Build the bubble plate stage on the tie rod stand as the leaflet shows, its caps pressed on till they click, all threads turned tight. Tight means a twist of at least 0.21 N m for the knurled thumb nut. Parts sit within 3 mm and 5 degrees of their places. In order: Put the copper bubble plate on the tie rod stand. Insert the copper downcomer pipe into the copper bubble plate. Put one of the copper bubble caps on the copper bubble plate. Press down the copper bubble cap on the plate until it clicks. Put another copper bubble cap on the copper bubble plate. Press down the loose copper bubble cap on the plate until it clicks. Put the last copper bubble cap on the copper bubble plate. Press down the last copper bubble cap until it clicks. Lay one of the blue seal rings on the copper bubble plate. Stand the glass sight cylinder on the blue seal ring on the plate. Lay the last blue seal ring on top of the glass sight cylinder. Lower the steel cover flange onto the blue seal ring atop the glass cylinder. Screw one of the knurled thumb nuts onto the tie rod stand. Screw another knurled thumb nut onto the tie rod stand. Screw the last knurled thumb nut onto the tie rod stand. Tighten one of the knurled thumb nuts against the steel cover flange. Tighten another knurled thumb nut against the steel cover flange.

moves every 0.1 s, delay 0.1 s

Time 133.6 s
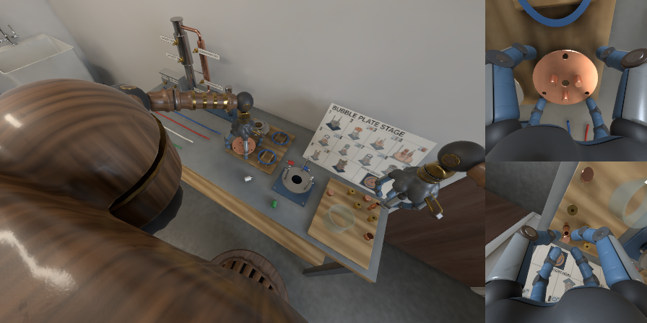C555 R645665316500600500436500577035t500472679i527500679m500527679r472500679e668578215 L505691409500600500512500401148t500584679i584500679m500416679r416500679e411594372

Lt500488500i489500500m500511500r511500500
Li490500500m500511500r510500500
Lt500508500i500500499m500500499r504500500
Lt500506500i498500500m500502500
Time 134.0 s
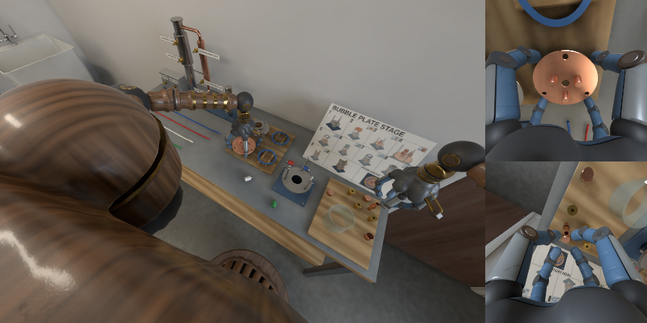C555 R645665316500600500436500577035t500472679i527500679m500527679r472500679e668578215 L505691409500600500512500401129t500573679i575500679m500425679r426500679e411594372

Lt500501500i491500499m500509499r509500499
Lt500491500i483500499m500516499r516500498
Lt500489500i481500499m500518499r518500498
Li482499498r517499498
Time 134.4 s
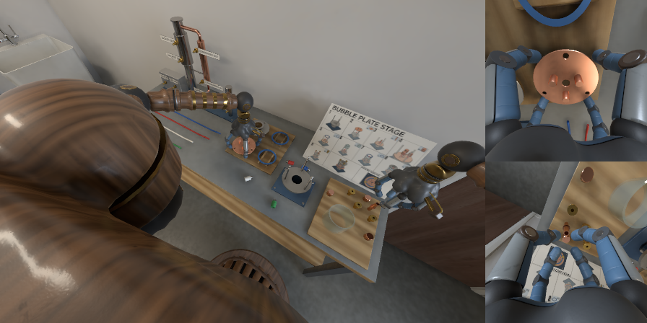C555 R645665316500600500436500577035t500472679i527500679m500527679r472500679e668578215 L505691409500600500512500401128t500576679i574501679m500427679r427501679e411594372

hold
Lr517498498
Lm501515498
hold
Li482498498
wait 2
L500488499
L501477498500501500500
L505467495501504500500
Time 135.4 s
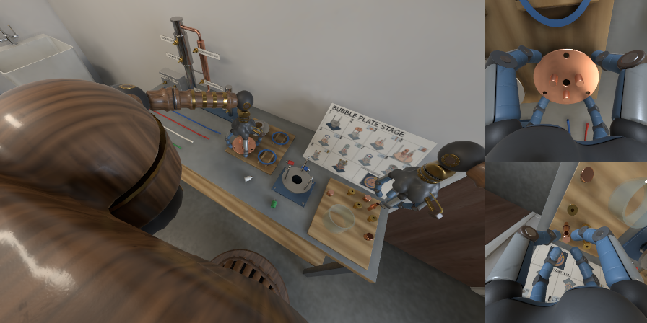C555 R645665316500600500436500577035t500472679i527500679m500527679r472500679e668578215 L505688409500600500512500401127t500575679i574501679m500428679r428501679e410593372

L510460488500505500500e503479507
L522458477500506500500e511478511
L533462466500507500500e521483514
L539465461500508500500e526487515
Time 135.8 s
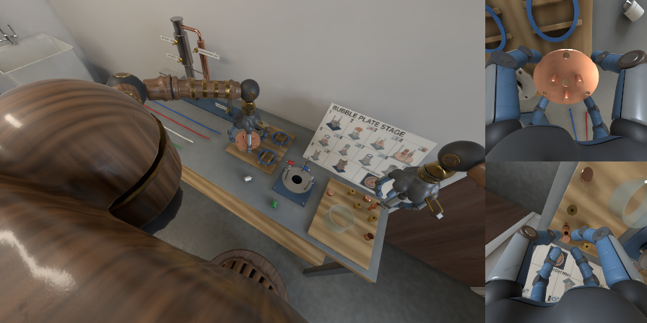C555 R645665316500600500436500577035t500472679i527500679m500527679r472500679e668578215 L514670400500600501502501400127t500574679i574501679m500428679r428501679e413583376

L539465460499508500500e532487516
L540466459499508500500e534488516
L540468458500508500500e539488516
L540469458500507500500e543488515
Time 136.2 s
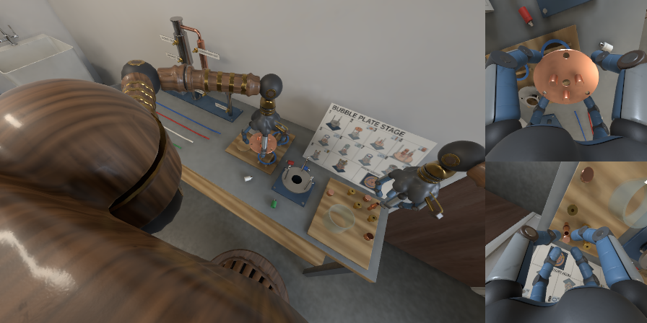C555 R645665316500600500436500577035t500472679i527500679m500527679r472500679e667578215 L529658384500600500491500400127t500574679i574501679m500428679r428501679e423579381

L541469458499507500500e545487514
L541470459499508500500e549488512
L541473458499508500500e553491509
R499499499 L540475458499508500500e552491507
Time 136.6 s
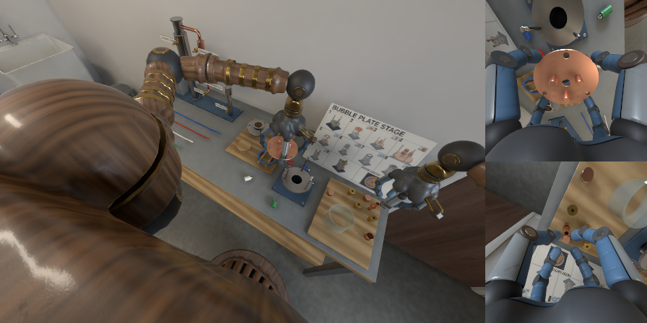C555 R645665316500600500436500577035t500472679i527500679m500527679r472500679e667578215 L547646366500600500479500402127t500574679i574501679m500428679r428501679e442573387

L539478460500507499500e552491504
L532484467500506499500e545494501
L523491475500505499500e534497499
L511507486499504500500e519505499
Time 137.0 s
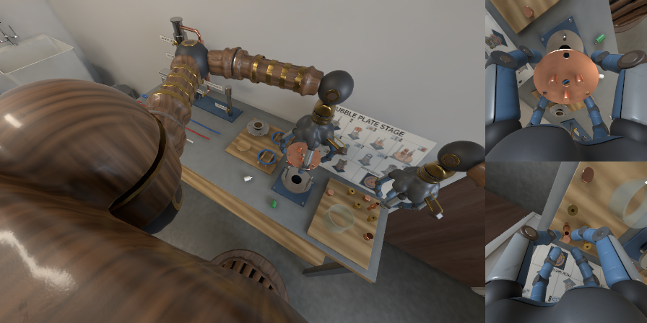C555 R645666316500600500436499577035t500472679i527500679m500527679r472500679e667578215 L564638349500600501469501405127t500574679i574501679m500428679r428501679e467569388

L503518495499503500500e508512499
L499519500499502499500e501513499
L498511500
L498505499
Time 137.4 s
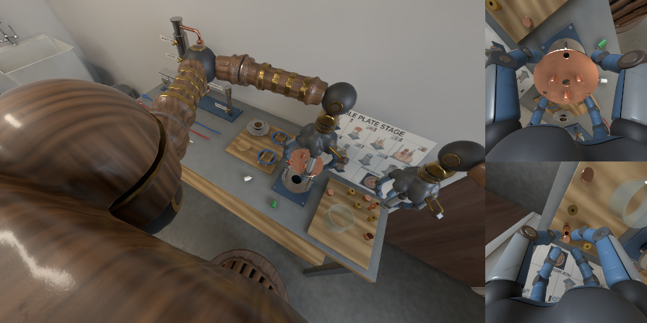C555 R645665316500600500436499577035t500472679i527500679m500527679r472500679e667578215 L565645347500600500466500406127t500574679i574501679m500428679r428501679e469572388

hold
L499498500
hold
hold
hold
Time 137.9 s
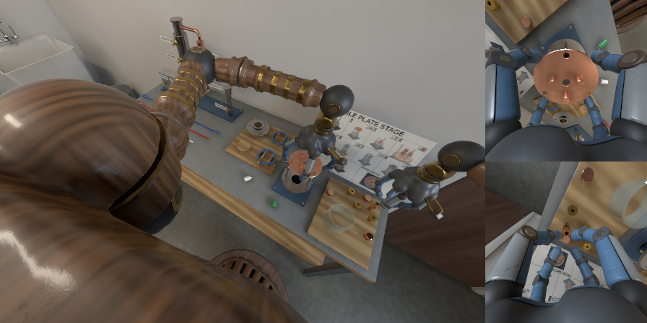C555 R645665316500600500436499577035t500472679i527500679m500527679r472500679e667578215 L565646348500600500466500406127t500574679i574501679m500428679r428501679e469573388

hold
hold
L498498500i482497498r517497498
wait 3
L499501499500499500500
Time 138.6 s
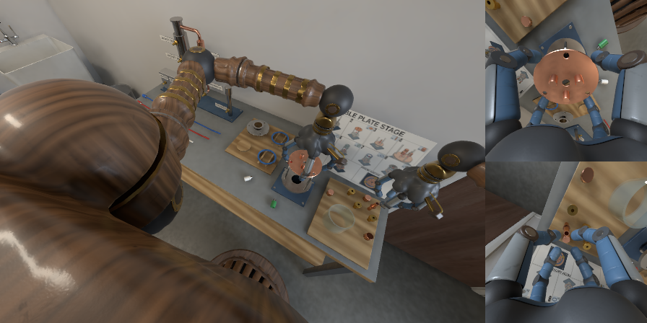C555 R645665316500600500436499577035t500472679i527500679m500527679r472500679e667578215 L565646348500600500466500406127t500574679i574501679m500428679r428501679e468573388

L499504499500498500500
L498506500500498500500
L498506500500498500500
L498506500
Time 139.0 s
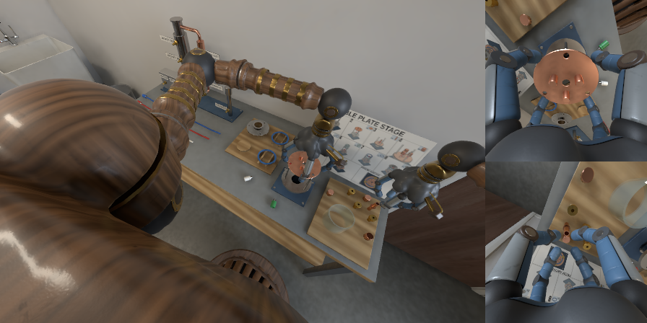C555 R645665316500600500436499577035t500472679i527500679m500527679r472500679e667578215 L565649348500600499469499405127t500574679i574501679m500428679r428501679e468575388

L499507500
L499510499
L499514499
L499524499e502514498
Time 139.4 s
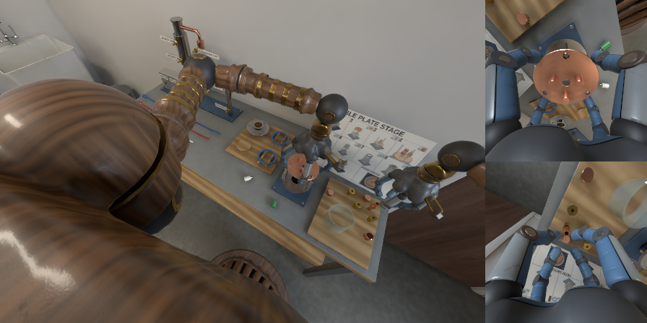C555 R645665316500600500436499577035t500472679i527500679m500527679r472500679e667578215 L565655348500600499469499405127t500574679i574501679m500428679r428501679e468579388

L499532500e500517498
L498536499e500521497
L498536499e502521496
L499529499e500517497
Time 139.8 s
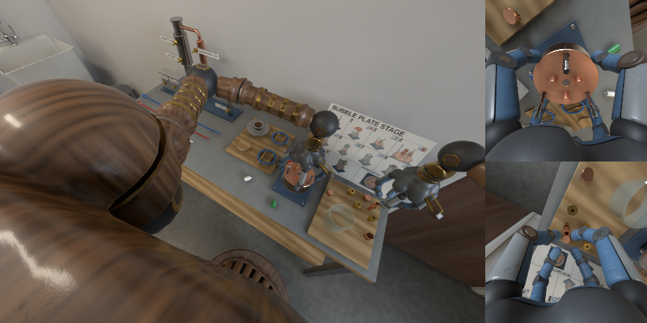C555 R645665316500600500436499577035t500472679i527500679m500527679r472500679e667578215 L565669348500600499469499405127t500574679i574501679m500428679r428500679e468585387

L499521499e501513497
L498513500e501509498
L499507500e501505499
L499503500e502503499
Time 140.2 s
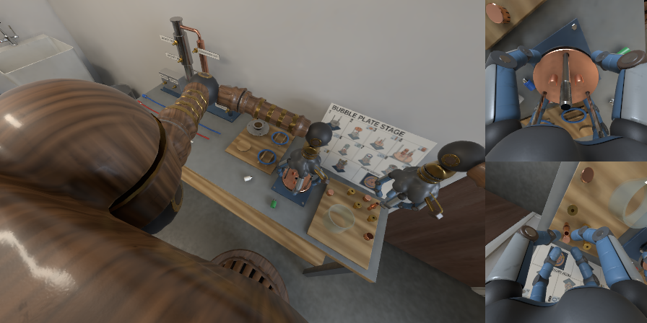C555 R645665316500600500436499577035t500472679i527500679m500527679r472500679e667578215 L565679348500600499469499405127t500574679i574501679m500428679r428500679e468591385

Le501500500
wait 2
L498500499t500495499i486498499m500512499r513499499
Lt500498500i495499500m500504500r504500500
Lt500501500i501500500m500499500r499500500
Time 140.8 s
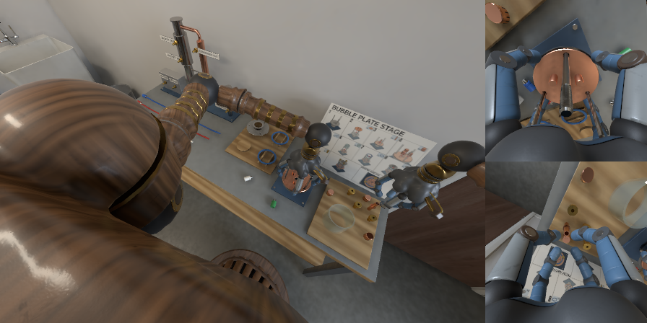C555 R645665316500600500436499577035t500472679i527500679m500527679r472500679e667578215 L565679348500600499469499405127t500574679i574500679m500428679r428500679e468591385

L499499500t500501500i501500500m500499500r498500500
L499499500t500502500i501500500m500499500r498500500
Lt500503500i502500500m500498500r498500500
Lt500506500i505500500m500493500r493500500
Lt500507500i508500500m500490500r491500500
Li506500500m500492500r492500500
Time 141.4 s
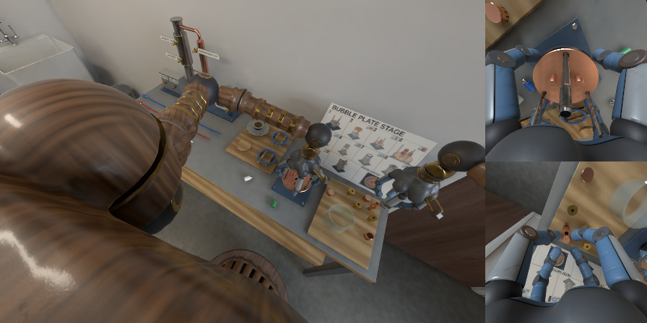C555 R645665316500600500436499577035t500472679i527500679m500527679r472500679e667578215 L565679348500600499469500405138t500580679i579500679m500422679r422500679e469591385

hold
hold
hold
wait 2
L499490499t500492500i494500500m500505500r506500500
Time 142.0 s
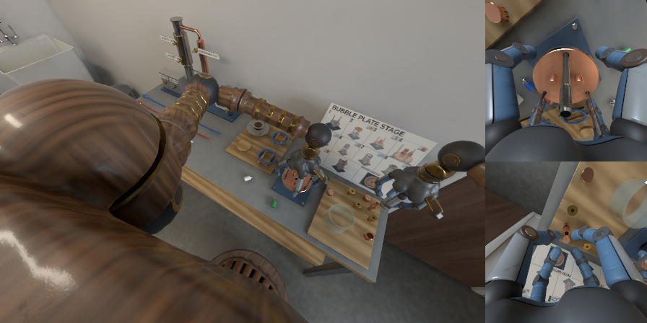C555 R645665316500600500436499577035t500472679i527500679m500527679r472500679e667578215 L565679348500600499469500405148t500584679i584500679m500416679r416500679e469591385

L499478499t500486500i489500500m500511500r511500500
L499461500i488500500m500512500r512500500e501479504
L499447500i490500500m500511500r505500500e501471505
L499440499i495500500m500505500r505500500e501467505
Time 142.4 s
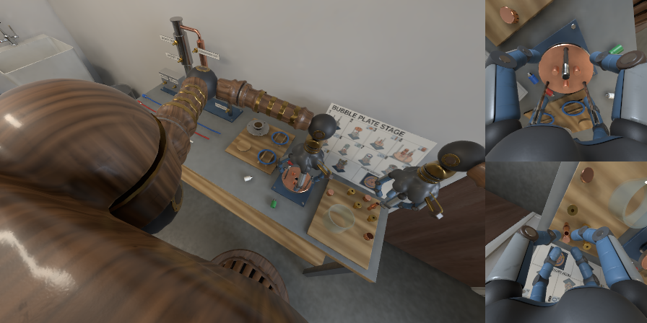C555 R645665316500600500436499577035t500472679i527500679m500527679r472500679e667578215 L565664348500600500469500405123t500570679i572500679m500428679r427500679e468583387

L499441499500499500500i497500500m500503500r504500500e501468504
L499449500500497500500t500499500i496500500m500503500r504500500
L496461503500496500500t500494499i490500499m500510499r509500499
L487480513500495501500t500498500i497500500m500503500r503500500
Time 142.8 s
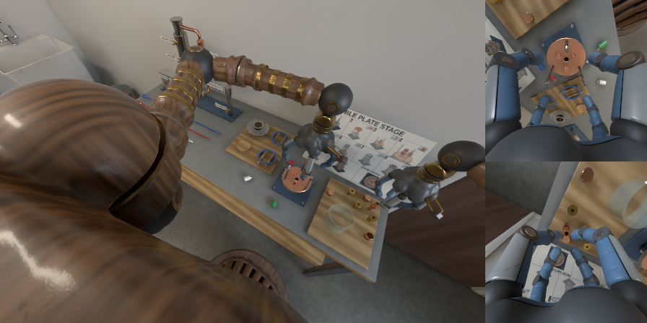C555 R645665317500600500436499577035t500472679i527500679m500527679r472500679e667578216 L564641349501600500472501404115t500568679i566500679m500433679r432500679e467571388

L477496524499493501500i502500500m500498500r499500500e473499500
L466507535499492500500t500502500e457502499
L459512542500491500500
L457513544500491500500
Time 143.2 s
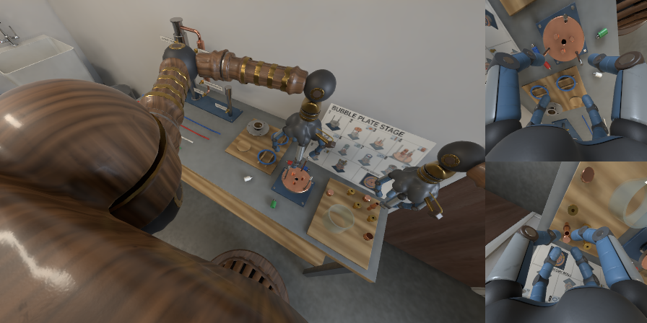C555 R645665316500600500436499577035t500472679i527500679m500527679r472500679e667577215 L553642361500600500482500402116t500568679i567500679m500432679r432500679e455570388

L458512545501491500500e452507491
L458513544501491500500e456505489
L458513544500490501500e461504489
L458513544500490501500e463506488
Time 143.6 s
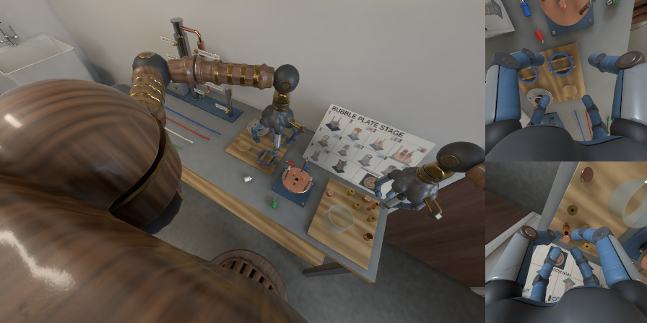C555 R645666316500600500436500577035t500472679i527500679m500527679r472500679e667578215 L535649381501600499496500400117t500568679i568500679m500432679r432500679e432575384

L459512544501491500500e468504488
L459512543501491500500e472504488
R499501499 L461512540501491501500e476505489
R499509499 L468512533501493501500e485507492
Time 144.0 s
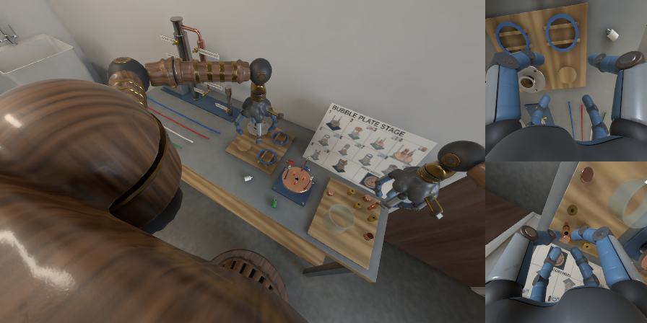C555 R645665316500600500436500577035t500472679i527500679m500527679r472500679e668578215 L517654401501600499511499401117t500568679i568500679m500432679r432500679e416576378

R499519500 L477514524501494500500e492507495
R500524500 L488519512501495500500
R501525499 L496522503501496501500
R500520498 L500518499
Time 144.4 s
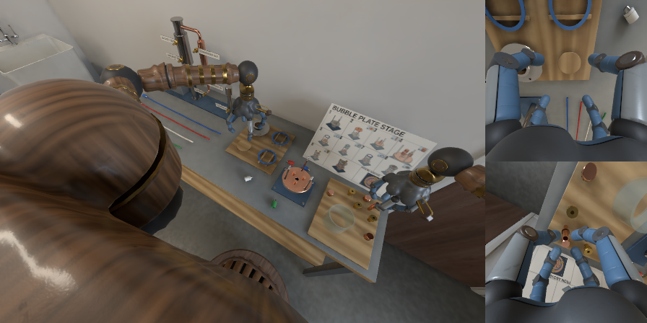C555 R645674317500600500436500576035t500472679i527500679m500527679r472500679e667582216 L508662411500600499519499402117t500568679i568500679m500432679r432500679e410579375

R500514498 L501512498
R500506498 L501505498
L500501498
R500499499
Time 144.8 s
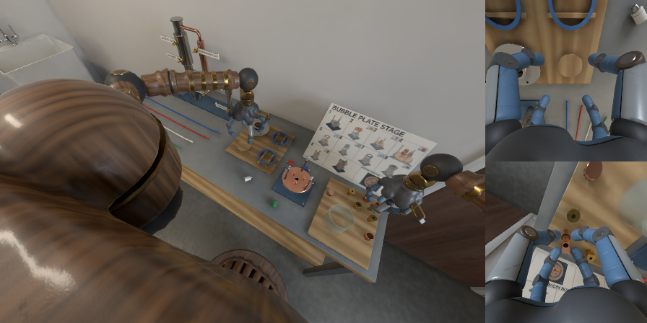C555 R645679317500600500436500576035t500472679i527500679m500527679r472500679e666586216 L508667411500600500520500402117t500568679i568500679m500432679r432500679e411583375

hold
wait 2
L501498498
hold
hold
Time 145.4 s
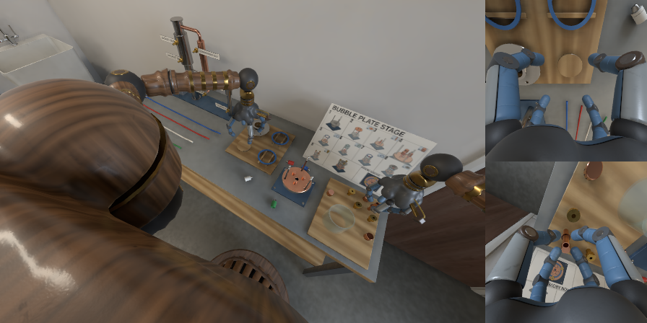C555 R645679317500600500436500577035t500472679i527500679m500527679r472500679e666586216 L508667410500600500520500402117t500568679i568500679m500432679r432500679e411583375

hold
Rt500505500i495500500m500495500r505500500
hold
Rt500505500i495500500m500494500r505500500
Rt500505500i495500500m500494500r505500500
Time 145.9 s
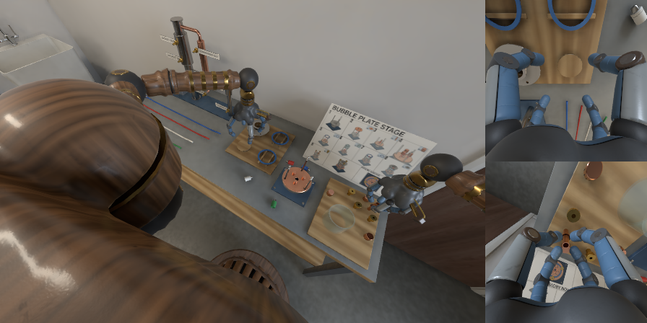C555 R645679317500600500436500577026t500477679i523500679m500523679r477500679e666586217 L508667410500600500520500402117t500568679i568500679m500432679r432500679e411583375

Rt500505500i495500500m500494500r505500500
Rt500505500i494500500m500494500r506500500
Rt500505500i494500500m500494500r506500500
Rt500505500i494500499m500494499r506500499
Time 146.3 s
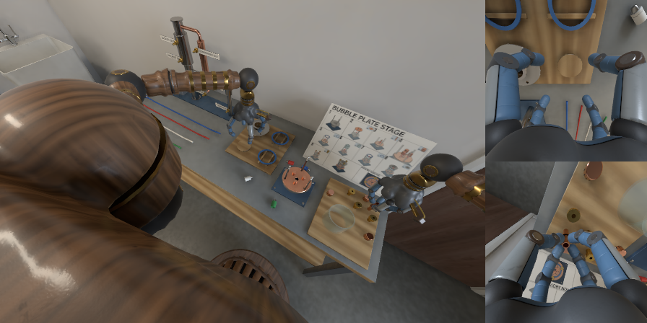C555 R645679317500600500436500577013t500483679i517500679m500516680r483500679e666586217 L508667410500600500520500402117t500568679i568500679m500432679r432500679e411583375

Rt500505500i494500499m500493499r506500499
Rt500503498i495500497m500494497r506500497
Rt500508494i486500492m500485491r514500492
Rt500514490i479500486m500478485r521500486
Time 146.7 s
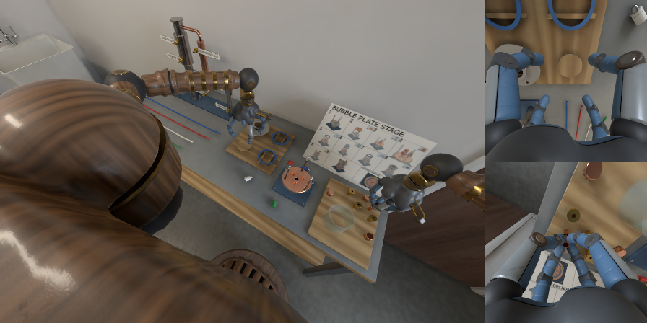C555 R645679317500600500436500577010t500485679i515500679m500514680r485500679e666586217 L508667410500600500520500402117t500568679i568500679m500432679r432500679e411583375

Rt500515491i478500486m500477485r522500486
Rm500478486 L500499499
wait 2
R500490499
R500479499e502487503
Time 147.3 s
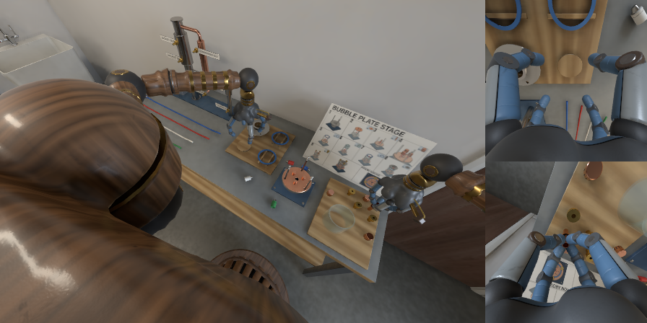C555 R645678317500600500436500577008t500485678i514500679m500513679r485500679e666585216 L508667410500600500520500402117t500568679i568500679m500432679r432500679e411583375

R498467499e503480502
R494460500e502479505
R482465506e500483513
R468473511
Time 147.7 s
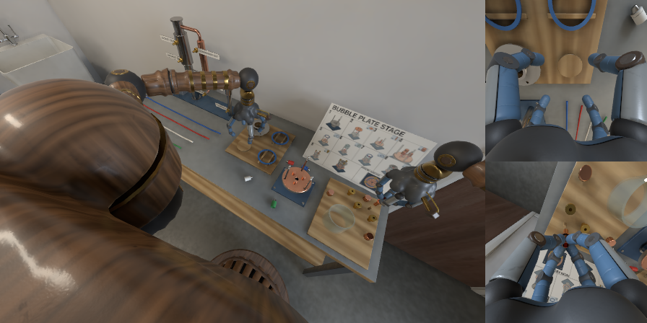C555 R641663318500600501436499577008t500485678i514500679m500513679r485500679e667576218 L508667411500600500520500402117t500568679i568500679m500432679r432500679e411583375

R457476516
R449476519499499500500e492489540
R446476520e490488543
R446475519e488491542
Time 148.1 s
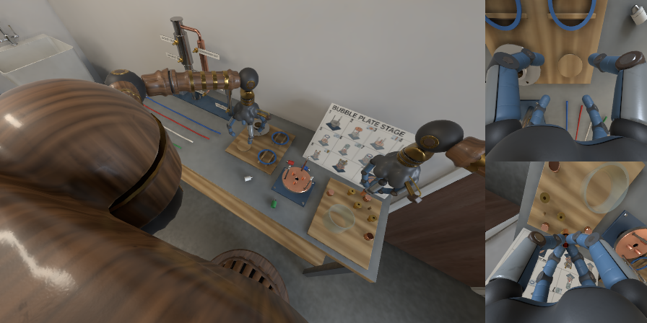C555 R620652327500600500435500576008t500485678i514500679m500513679r485500679e665571233 L508667410500600500520500402117t500568679i568500679m500432679r432500679e411583375

R447475519e486491542
R447475519e483491543 Le504499502
R447476519e481491543
R447476519500499501500e478491544
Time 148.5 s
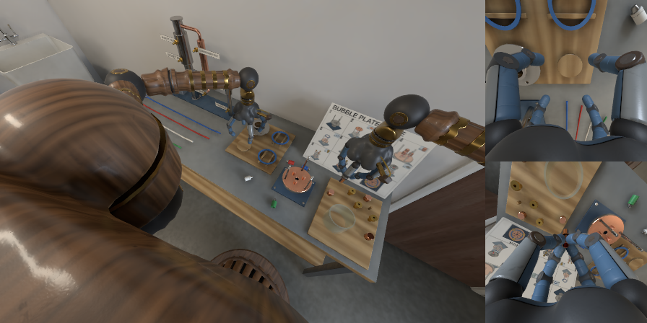C555 R599642335500600500435500576008t500485678i514500679m500513679r485500679e660568247 L509667410500600500520500402117t500568679i568500679m500432679r432500679e411583375

R447476518e475490543
R448475518501499500500e472488543
R454478516t500515491m500479487r521499487e473491537
R461484513e476493530
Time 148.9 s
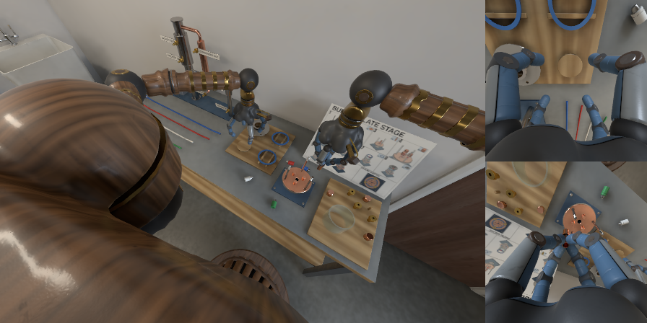C555 R574631344501600500434501575008t500485678i514500679m500513679r485500679e646561270 L509667410500600500520500402117t500568679i568500679m500432679r432500679e412583375

R474498509
R486512505
R494533500
R499543499e498525502 Le504502501
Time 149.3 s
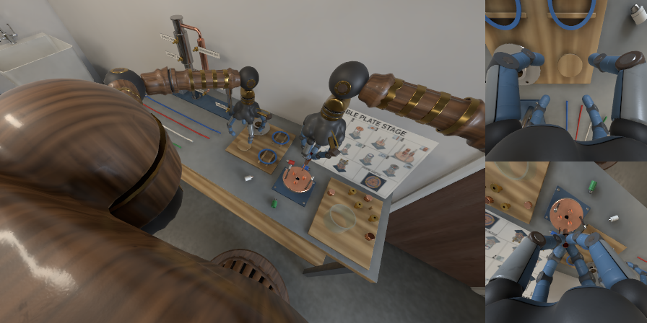C555 R566633348501600500434501575008t500485678i514500679m500513679r485500679e642561276 L509666410500600500520500402117t500568679i568500679m500432679r432500679e412582375

R501540498e499520501
R500529498 Le502498501
R499519498
R500511499
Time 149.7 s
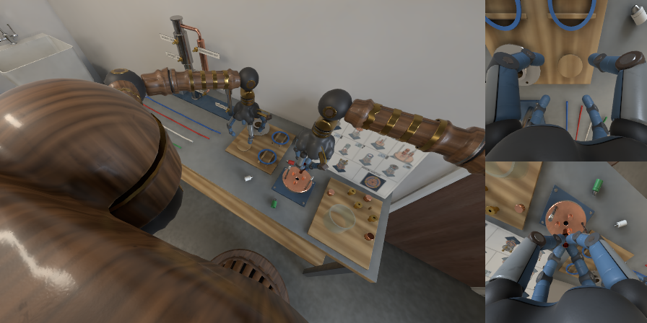C555 R565651348500600500434500575008t500485678i514500679m500513679r485500679e641571276 L509667410500600500520500402117t500568679i568500679m500432679r432500679e411582374

R501507498
hold
hold
hold
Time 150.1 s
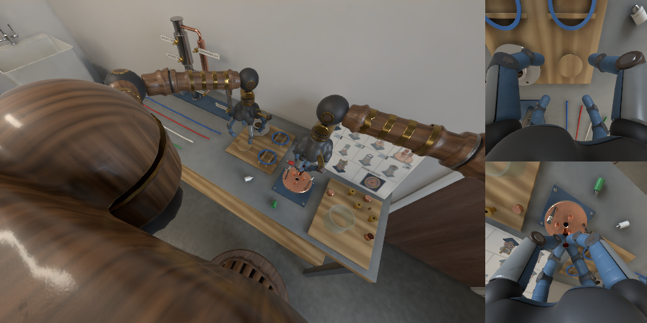C555 R566653348500600500434500575008t500485678i514500679m500513679r485500679e641572276 L509667410500600500520500402117t500568679i568500679m500432679r432500679e411582375

hold
R500507498
R500516498
R500520498
R500519498
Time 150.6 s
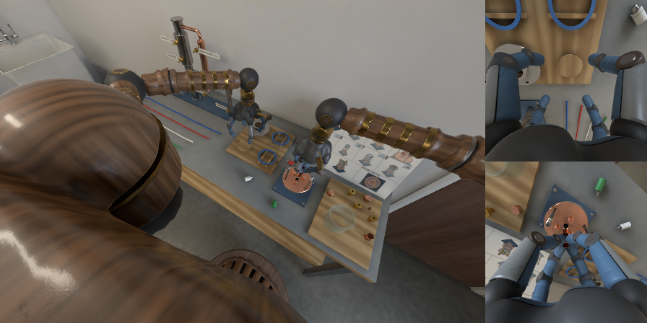C555 R566658348500600500434500575008t500485678i514500679m500513679r485500679e641576276 L509667410500600500520500402117t500568679i568500679m500432679r432500679e412582375

R500514498
R500508499
R500505499r521498487
R500505498
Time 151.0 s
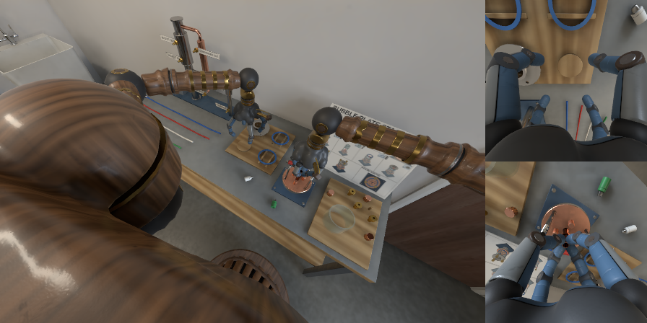C555 R566663348500600500434500575008t500485678i514500679m500513679r485499679e640579276 L509667410500600500520500402117t500568679i568500679m500432679r432500679e411582375

hold
hold
R500500499
hold
R500501498
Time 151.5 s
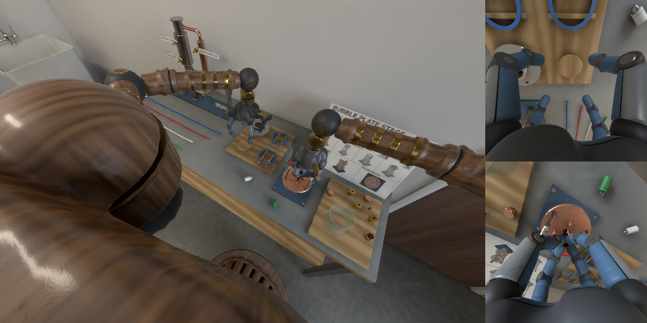C555 R566665348500600500434500575008t500485678i514500679m500513679r485499679e640580276 L509667410500600500520500402117t500568679i568500679m500432679r432500679e411582375

R500505498
R500510498
R499512498
R499511498i479499487r521500487
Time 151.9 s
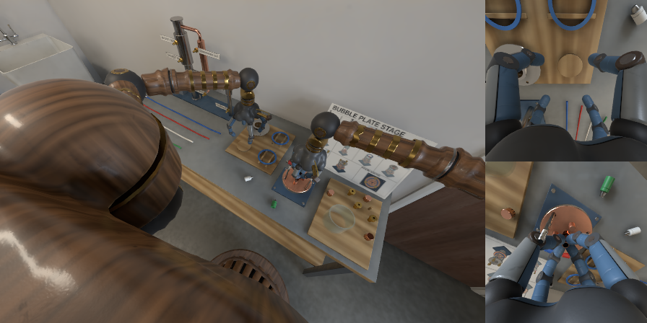C555 R566669347500600500434500575008t500485678i514500679m500513679r485499679e640582276 L509667410500600500520500402117t500568679i568500679m500432679r432500679e411582375

R499507498
hold
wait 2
Rt500510494i491499495m500485491r508499496
Rt500485505i522500508m500512503r478500507
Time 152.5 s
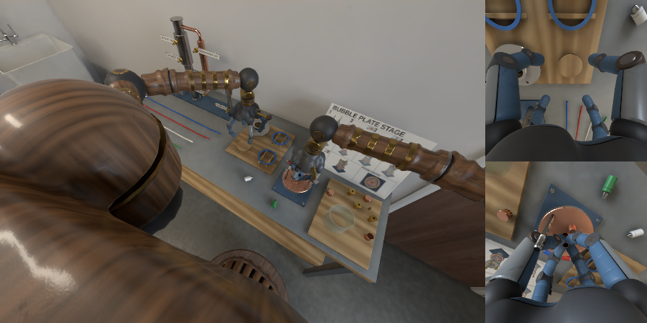C555 R566671347500600500434500575008t500485678i514499679m500513679r485499679e640583275 L509667410500600500520500402117t500568679i568500679m500432679r432500679e411582375

Rt500451510i575500508m500547510r426500508
Rt500420504i611501492m500582505r390501491
Rt500427496i622501478m500586500r394501472
Rt500455491m500557492r440501475
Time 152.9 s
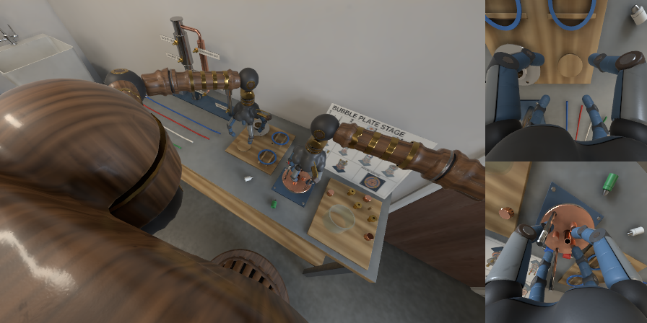C555 R566669348500600500434500575093t500437688i559499689m500550688r421499689e640583276 L509667410500600500520500402117t500568679i568500679m500432679r432500679e411582375

Rt500481494i530501482m500528492r478501487
Rt500495498i510500492r489500491
Rt500498499i505500495m500505498r492500493
Rt500498499
